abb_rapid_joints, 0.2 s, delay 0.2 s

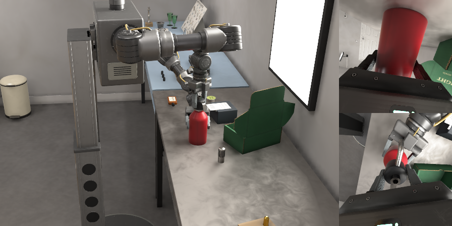R joints 93 4 -110 111 -70 -4 -107, 407 -39 202, 0 0 -100, 84 55 0, 53. L joints 47 24 -95 80 -15 30 35, 406 -46 87, -18 -95 -26, 98 -18 0, 87. Torso joints 921. Base. Camera -110 -1783 1026, 19 88 -43, 98 -21 1
T_ROB_R: MoveAbsJ [93.4,3.5,-110.0,111.3,-70.5,-3.9,-106.6], vmax, fine, tool0;
T_ROB_R: g_MoveTo 53.4;
T_ROB_L: MoveAbsJ [47.1,23.9,-95.1,79.8,-15.4,29.8,35.4], vmax, fine, tool0;
T_ROB_L: g_MoveTo 86.5;
Set_torso [920.8];
Set_base [0.0,0.0,0.0];

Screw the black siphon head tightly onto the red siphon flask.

T_ROB_R: MoveAbsJ [90.5,4.4,-106.2,110.9,-74.9,-5.1,-58.6], vmax, fine, tool0;
T_ROB_R: g_MoveTo 37.5;
T_ROB_L: MoveAbsJ [46.9,24.0,-95.0,80.0,-15.3,29.6,35.5], vmax, fine, tool0;
T_ROB_L: g_MoveTo 71.0;
